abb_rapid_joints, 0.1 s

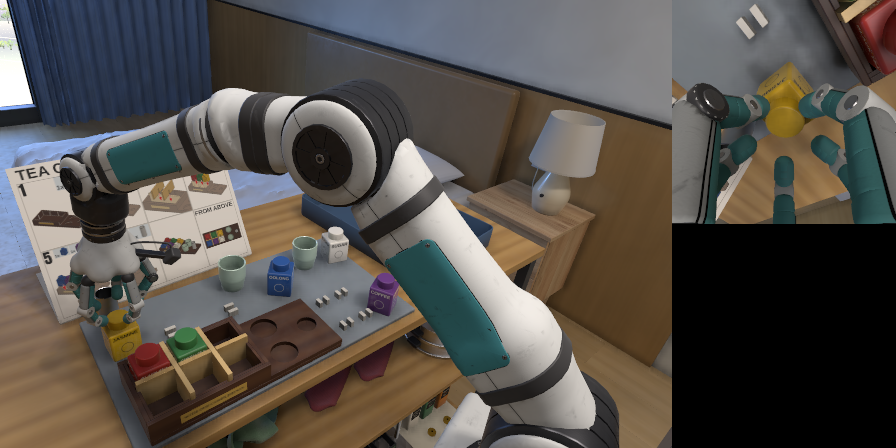R joints -8 39 77 0 60 -66, 708 95 110, 7 1 -100, 28 96 3, 48, tips 0 -32 147, 31 -10 147, 19 26 146, -19 26 146, -30 -10 147. Torso joints 605. Camera 89 378 651, 48 -72 -51, -80 -59 8
MoveAbsJ [-8.2,39.0,76.5,0.1,60.1,-65.8], vmax, fine, tool0;
g_MoveTo 48.1;
Set_thumb [0.0,-31.8,146.5];
Set_index [31.0,-10.0,147.0];
Set_middle [19.0,25.7,146.3];
Set_ring [-18.9,26.2,146.4];
Set_little [-30.4,-10.2,146.8];
Set_torso [604.5];

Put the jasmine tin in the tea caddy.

MoveAbsJ [-8.3,39.4,76.9,0.1,59.4,-65.7], vmax, fine, tool0;
g_MoveTo 48.2;
Set_index [30.9,-10.1,147.0];
Set_middle [19.1,25.7,146.2];
Set_ring [-19.5,27.1,146.9];
Set_little [-30.3,-10.3,146.9];
